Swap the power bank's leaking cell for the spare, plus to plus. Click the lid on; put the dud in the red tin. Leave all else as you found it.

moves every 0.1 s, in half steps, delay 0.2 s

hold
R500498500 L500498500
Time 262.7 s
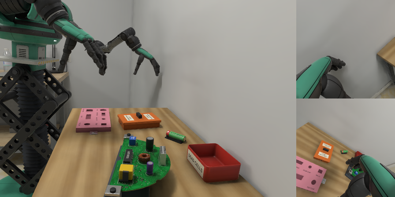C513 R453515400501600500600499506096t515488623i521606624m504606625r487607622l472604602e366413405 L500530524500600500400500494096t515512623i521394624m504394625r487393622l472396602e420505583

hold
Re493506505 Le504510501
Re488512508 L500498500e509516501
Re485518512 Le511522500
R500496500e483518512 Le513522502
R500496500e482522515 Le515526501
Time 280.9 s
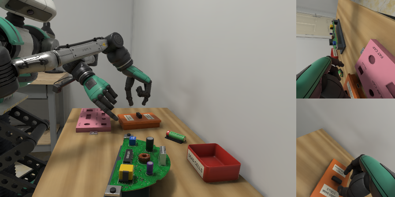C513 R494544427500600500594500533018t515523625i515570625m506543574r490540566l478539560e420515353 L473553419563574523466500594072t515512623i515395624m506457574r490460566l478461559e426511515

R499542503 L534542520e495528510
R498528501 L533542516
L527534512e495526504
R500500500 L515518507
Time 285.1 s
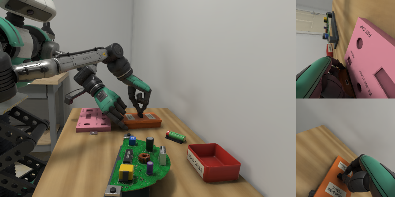C513 R495552428500600500595500533000t516552620i516563624m507544564r490542557l478542552e419517353 L481564423563574522466501594057t514504625i514409626m506455564r490458557l479459552e424522517

Rt501509496i502488496 Lt503458499i503540494m500500499r500499499
Rt502517492i503482493m500500501r500500501l500499500
Rm500500499r500501498l500500499
Rt501506498i502487496m500500497l500501498
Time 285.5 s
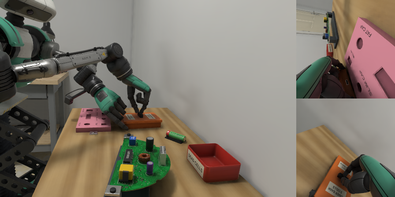C513 R495552428500600500595500532000t516548622i516563624m507544565r490542558l479541553e419517353 L481564423563574522466501594057t514504625i514409626m506455563r490457557l479459551e424522517

Rt500496501i501496499r499501498l500501498
Rt499490503i500502501m500501498r499501498l500501498
Rt499489504i499506502m500499512r500497510l501497508
Rt500496502i500499500m500499511r500497509
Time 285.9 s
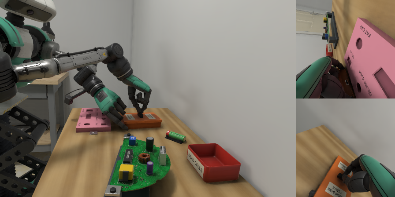C513 R495552428500600500595500533000t516552620i516563624m507544563r490543557l478542551e419517353 L481564423563574522467500594057t513504625i513409626m506455563r490457556l478459551e424522517

Rt501508497i501490497m500500506r500499505l501499505
Rt502519491i503481493m500500497r500500497l500501498
Rt502516493m500500497r500500497l501500497
R498502501t501509496m500500497r500500497l501500498
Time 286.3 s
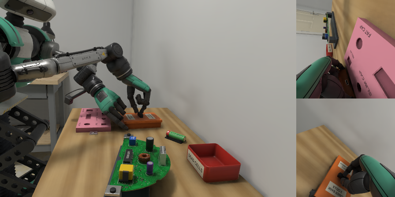C513 R494552428500600500595500533000t516546622i516564625m507543572r490540564l479539558e419517353 L481564423563574522466500594057t513504625i513409626m506455563r490457556l479459551e424522517

Rt499500500i501491497m500500497r500500497l500501498
Rt499492503i499500500m500500497l500500498
Rt499490503i499502501m500500497r500501497l500500498
Rm500501498r500501499l500501499
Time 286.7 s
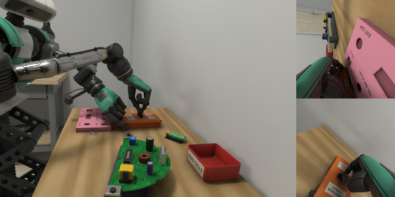C513 R495552428500600500595500532000t516553619i516563624m507544568r490541560l479540555e419517353 L481564423563574522466500594057t513504625i513409626m506455563r490457556l478459551e424522517

Rt501503498i501494498m500501500r500501500l500501500
Rt501514494i502485495
Rt502516493i503482493m500500499r500501499l500501499
hold
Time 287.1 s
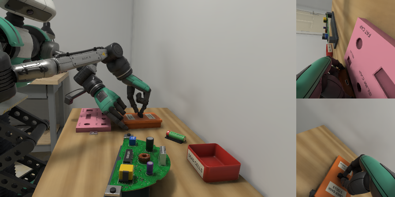C513 R494551428500600500595500533000t516545622i516564625m507544565r490541558l478541553e419517353 L481564423563574522466500594056t513504625i513409626m506455563r490457556l478459551e424522517

Rt500501500i501491497m500500497r500501497l500501498
Rt499492503i500500501l500501498
Rt499490504i500502501m500501499l500500499 Lt504459499
Rm499500502r500500502l501499502
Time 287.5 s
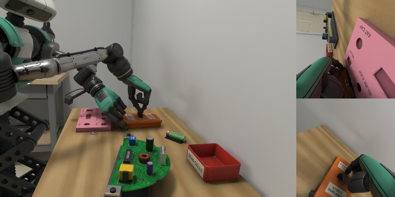C513 R495552428500600500595500533000t516553619i516562624m507544564r490542557l478542552e419517353 L481564423563574522466500594057t513504625i513409626m506455563r490457556l478459551e424522517

Rt501502499i501494498m499500504r500499503l501498503
Rt502513494i502485495m500499503l501499502
Rt502517492i503482493m501500500r499500500l500501500
Rt501511495m500501498r499501498l500501499
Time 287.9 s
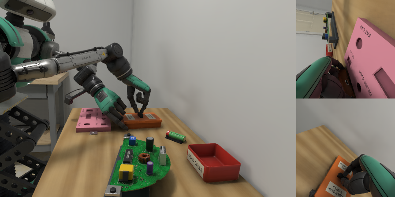C513 R494551428500600500595500533000t516545622i516564625m506544565r490542558l479541552e419517353 L481564423563574522466500594057t513504625i513409626m506455563r490457556l478459551e424522517

Rt500501500i501490497m500500497l500501498
Rt499492503i500499500m500500497r500501498
Rt498490504i499503501m500501499
Rt499492503m500500502r500500501l501499501
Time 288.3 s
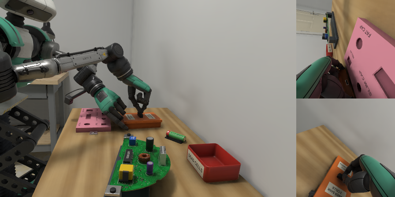C513 R495552428500600500595500532000t517553619i516562624m507545564r490542557l478542552e419517353 L481564423563574522466500594057t513504625i513409626m506455563r490457556l478459551e424522517

Rt500502500i500495499m500499504r500499503l501499502
Rt502513495i502486496m500499503
Rt502517492i503482493m500501500r500501500
Rm500501498r500501498l500500499
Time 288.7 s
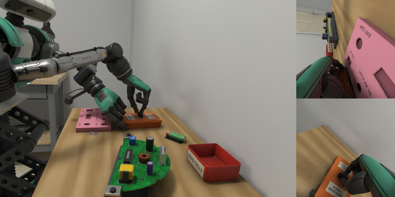C513 R494551428500600500595500533000t515545622i516564625m507544565r490542558l479541552e419517353 L481564423563574522466500594056t513504625i513409626m506455563r490457556l478459551e424522517

Rt500503498i501489496m500500497l500500498
Rt499493503i500498500m500500497r500501498
Rt499490504i500502501m500501499r500501498l500501499
Rm500500502r500500501l500500501
